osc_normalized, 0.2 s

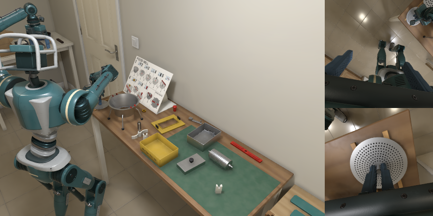R 512 5 25, 0 0 -100, 58 82 0, 11. L 341 240 484, 0 0 -100, 0 -100 0, 110. Base. Camera -796 -984 1020, 78 30 -55, 36 -93 0

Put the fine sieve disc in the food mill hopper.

[-0.001, 0.002, 0.123, 0.000, 0.000, 0.000, 1.00, 0.000, 0.000, 0.000, 0.000, 0.000, 0.000, -1.00, 0.000, 0.000, 0.000]
